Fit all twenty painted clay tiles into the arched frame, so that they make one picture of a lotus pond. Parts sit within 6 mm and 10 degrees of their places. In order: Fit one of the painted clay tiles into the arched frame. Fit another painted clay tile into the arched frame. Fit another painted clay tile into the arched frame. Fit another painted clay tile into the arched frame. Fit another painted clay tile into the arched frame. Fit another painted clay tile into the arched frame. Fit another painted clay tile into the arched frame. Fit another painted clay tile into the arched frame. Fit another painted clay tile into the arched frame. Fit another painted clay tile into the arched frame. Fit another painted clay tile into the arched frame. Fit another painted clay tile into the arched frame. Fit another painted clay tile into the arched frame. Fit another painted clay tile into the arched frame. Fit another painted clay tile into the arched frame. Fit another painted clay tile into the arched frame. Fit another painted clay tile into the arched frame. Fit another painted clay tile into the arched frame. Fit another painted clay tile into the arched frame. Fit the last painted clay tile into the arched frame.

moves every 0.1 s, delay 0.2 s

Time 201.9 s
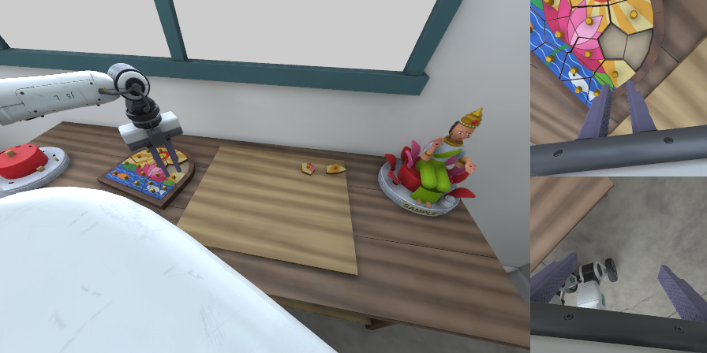C547 R611581228500600500549500413128e610514153 L433609356500600499580501560024e382534302 E536547

L554500508
L554500508500498500500e534509533
L554500508501498500500e538507531
L554500509e540507528
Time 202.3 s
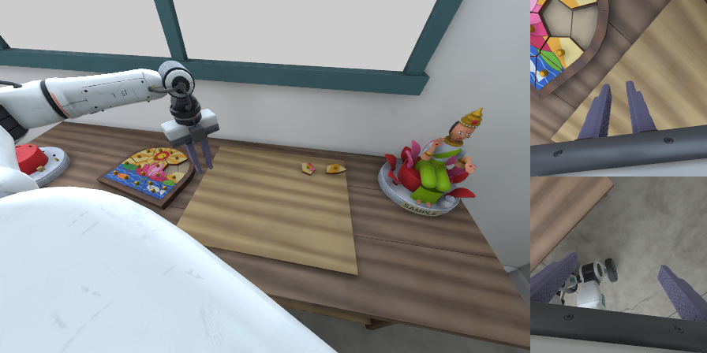C547 R611581228500600500549500413128e610514153 L454609359500600499578500562024e395540318 E536547

L553500508500499499500e542507525
L553500508500498499500e546505523
L554500508500498500500
L554500508501498500500
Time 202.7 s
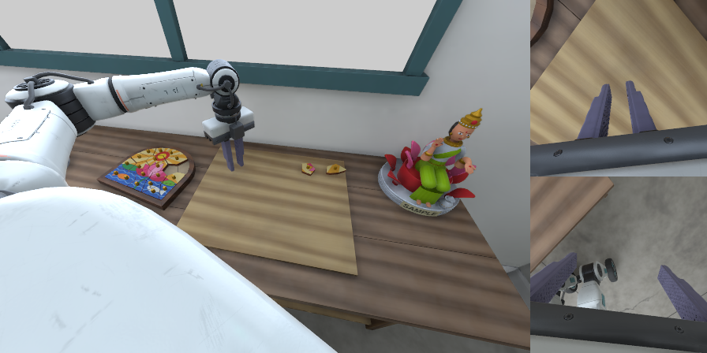C547 R611582228500600500549500413128e610514153 L480609363500600500577500564024e413543330 E536547

L554500508501498500500
L553501508501498499500
L553503508
L553505508500498499500
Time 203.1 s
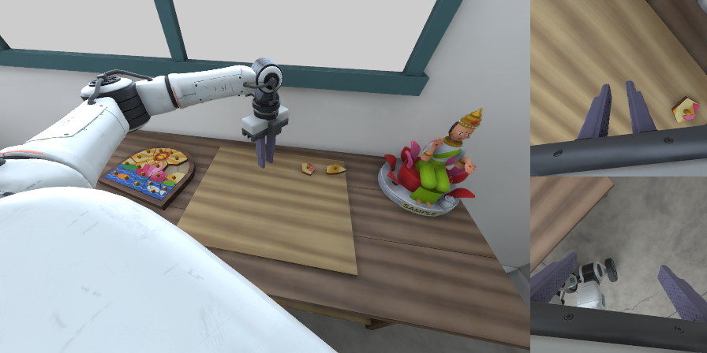C547 R611582228500600500549500413128e610514153 L504610367499600499575501567024e436545338 E536547

L552506508
L543506507501499500500
L533506505502498500500
L521505504
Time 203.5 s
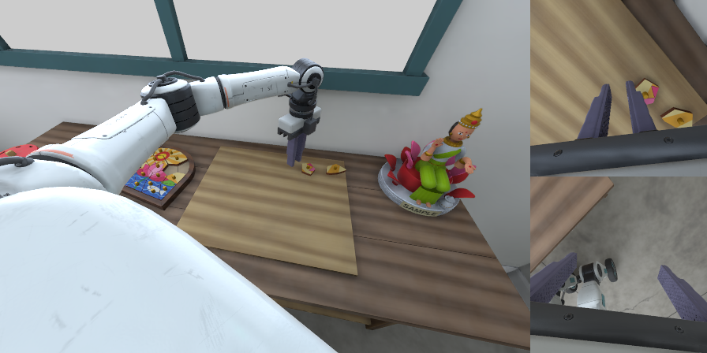C547 R611582228500600500549500413128e610514153 L528611370500600499573501569024e460546338 E536547

L511504503
L505502502500500499500
hold
hold
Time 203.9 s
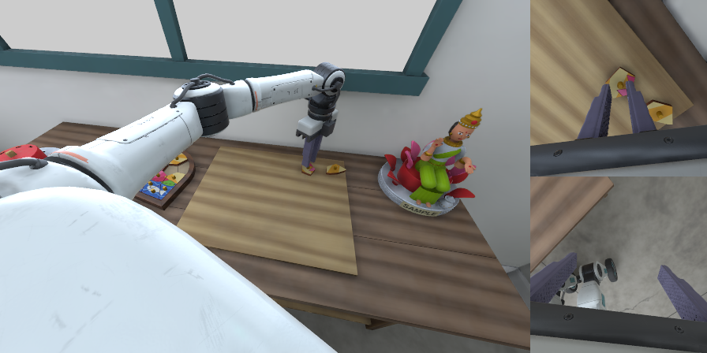C547 R611582228500600500549500413128e610514153 L538614372499600500571500570024e472546335 E536547

hold
L499504500
L500509500
L500511501
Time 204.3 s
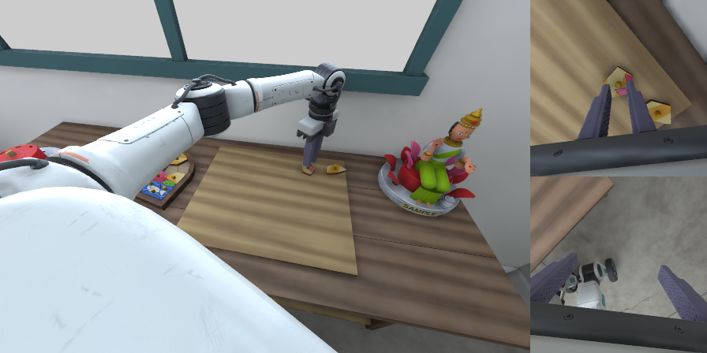C547 R611582228500600500549500413128e610514153 L538614372500600500572500570024e473546335 E536547

L500510500
L500507500
L500503500500500500484
L500502500
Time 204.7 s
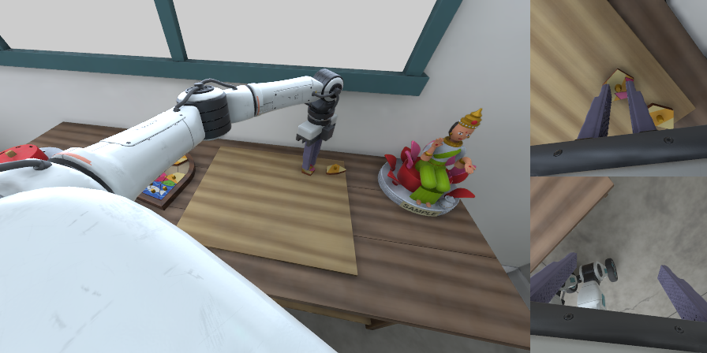C547 R611582228500600500549500413128e610514153 L538618372500600500571500570024e473548335 E536547

L500502500
L500502500
L500502500500500500496
hold
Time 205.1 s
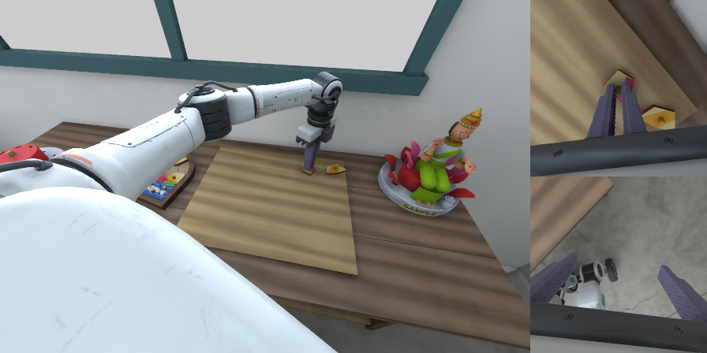C547 R611582228500600500549500413128e610514153 L538619372500600500571500570010e473548335 E536547

hold
L500502500500500500504
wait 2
L500495500
L499489500
L497483499500503500500
L493482498500507500500
L487484497500512500500
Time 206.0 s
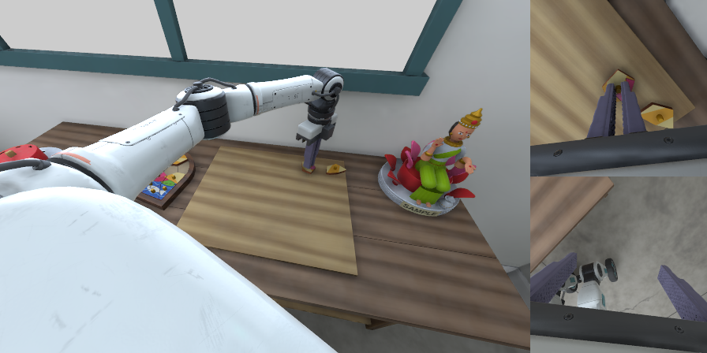C547 R611582228500600500549500413128e610514153 L538617372500600500572500570010e473547335 E536547

L481487496500517500500
L476488495500519500500
L472490494499519500500
L470494494499519500500
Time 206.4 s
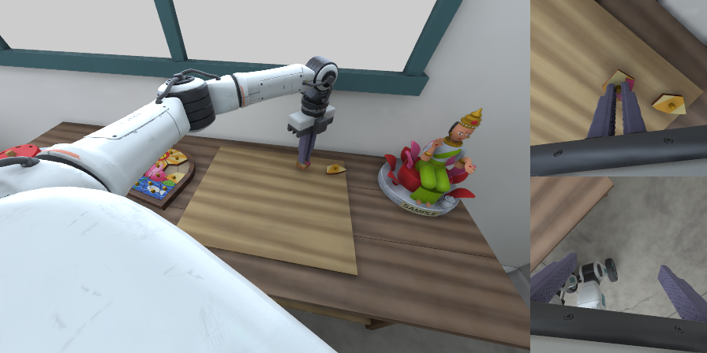C547 R611582228500600500549500413128e610514153 L533610370500600500583500556010e465544337 E536547

L470498495499519500500
L470500495499518501500
L470500496500518501500
L470500496500519500500
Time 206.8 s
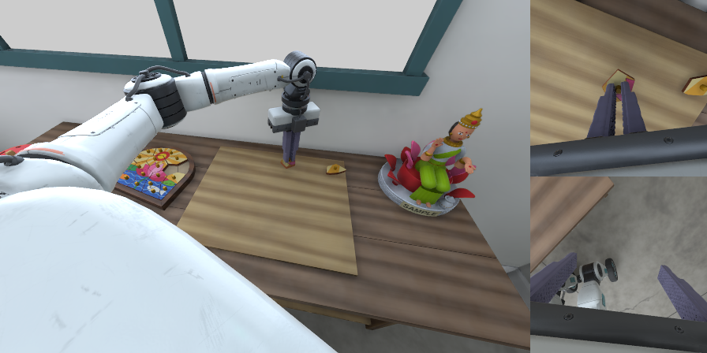C547 R611582228500600500549500413128e610514153 L520607368501600500595499530010e450544339 E536547

L469500496499519500500
L469500497499519500500
L470500497500519500500
L470500497500519501500
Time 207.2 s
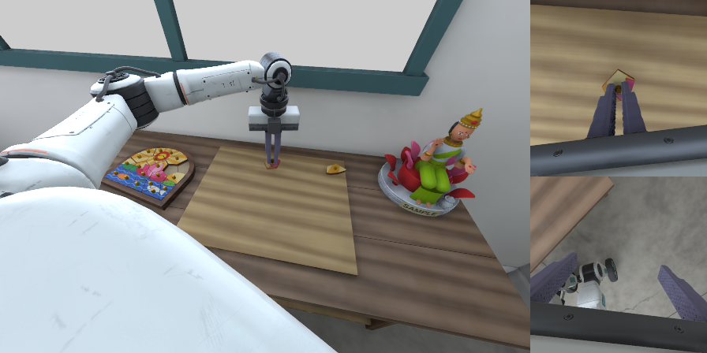C547 R611582228500600500549500413128e610514153 L507607366500600500600500501010e437544338 E536547

L470500497500518501500
L470501498499518500500
L469500498499519500500
L469500499500519500500
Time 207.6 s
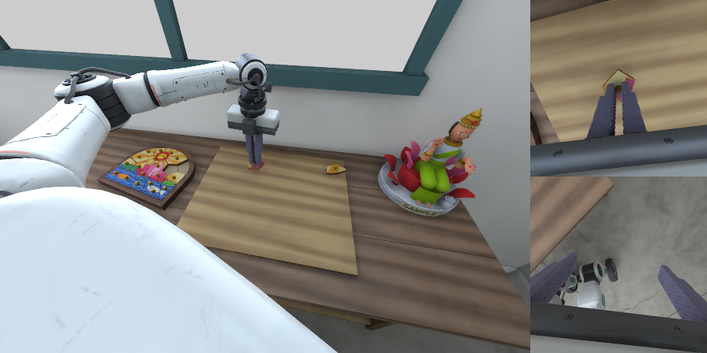C547 R611582228500600500549500413128e610514153 L492607365500600500595500469010e424543335 E536547

L470500499500519500500
L470500499500519500500
L469500500500519501500
L469500500500519501500
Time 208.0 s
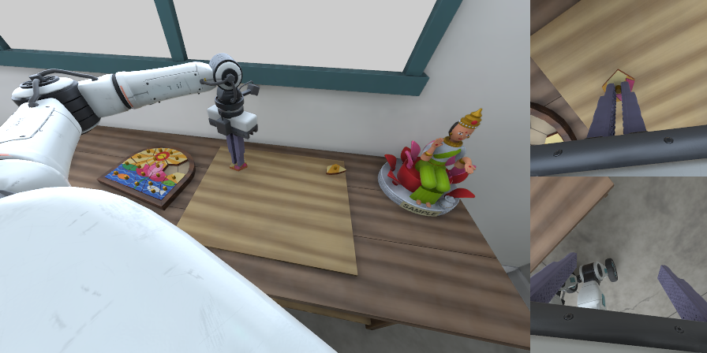C547 R611582228500600500549500413128e610514153 L478607364500600500582500443010e413542330 E536547

L470500500500519500500
L470500501499519500500
L470500501499519500500
L469500502500518500500
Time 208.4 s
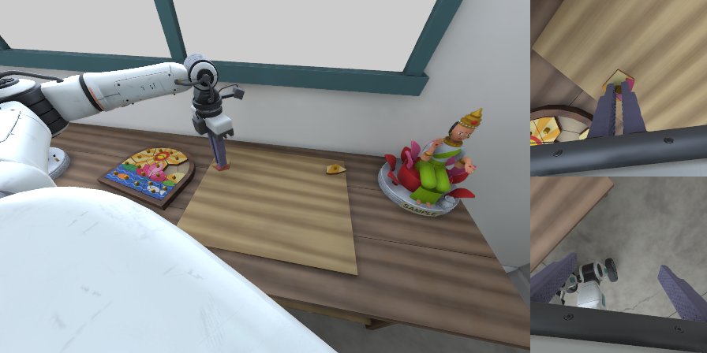C547 R611582228500600500549500413128e610514153 L464607365500600500562500422010e403541324 E536547

L469500502500519500500
L470500502500519501500
L470500502500519501500
L469500503500519500500
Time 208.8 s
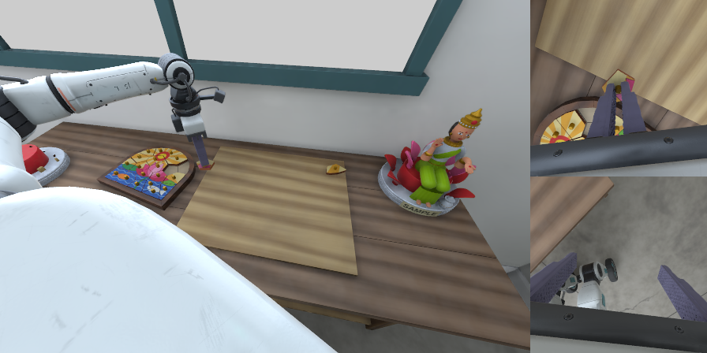C547 R611582228500600500549500413128e610514153 L451607365500600500538500407010e395539318 E536547

L469500503500519500500
L470500503500519500500
L470501504500519500500
L470504505500519500500
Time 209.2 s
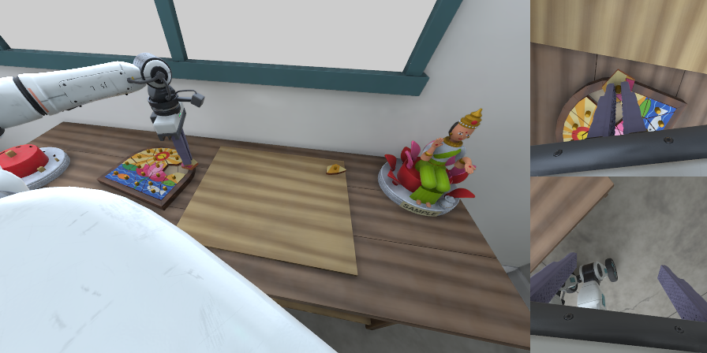C547 R612582228500600500549500413128e610514153 L439607366500600500513500401010e389537311 E536547

L472506505500519501500
L476506504500519501500
L481505504501518500500
L488505503501513500500
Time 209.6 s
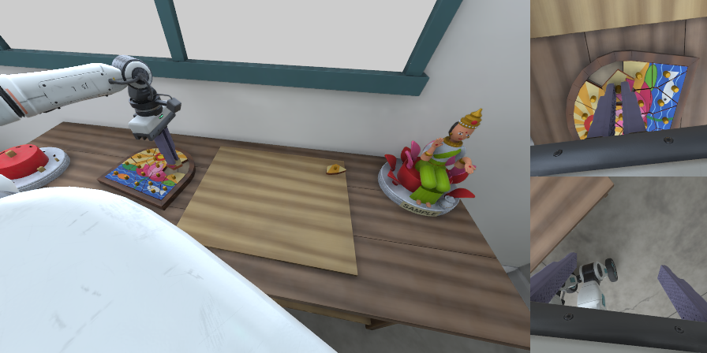C547 R611582228500600500549500413128e610514153 L425609369500600500481499402010e385535306 E536547

L494504501500507500500
L498502501500503500500
L499500500
hold
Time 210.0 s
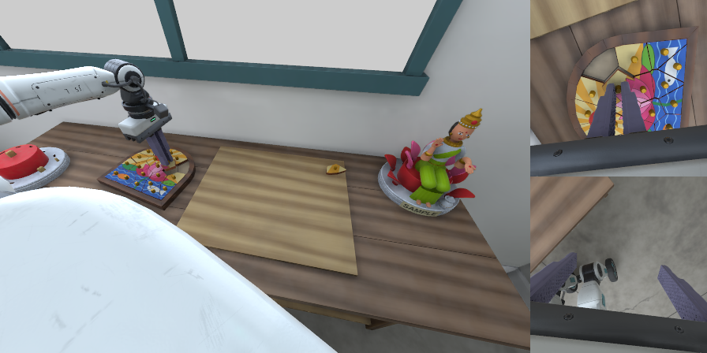C547 R611582228500600500549500413128e610514153 L420611370500600500465500406010e384535304 E536547

hold
L500505500500501500500
L499509499
L499511499
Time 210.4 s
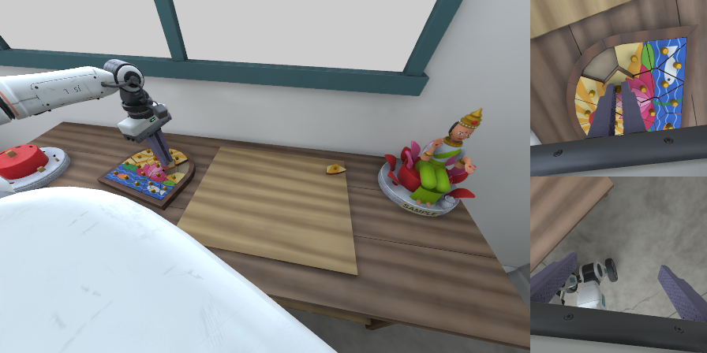C547 R611582228500600500549500413128e610514153 L420611370500600500464500407010e384534304 E536547

L500511500
L500509500
L499506500
L499504500
